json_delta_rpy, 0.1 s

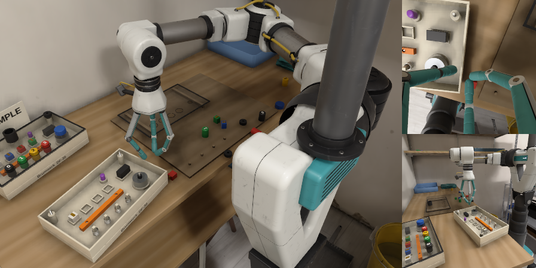R 435 -21 87, 0 1 -100, -18 -98 -1, 16, tips 0 -29 200, 6 4 199, -6 4 198. Base. Camera -127 376 711, 54 -55 -64, -71 -70 0

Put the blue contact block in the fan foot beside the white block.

{"arm": {"position": {"x": -1.0, "y": -24.4, "z": 0.4}, "rotation": {"roll": 0.0, "pitch": 0.1, "yaw": -2.6}}}
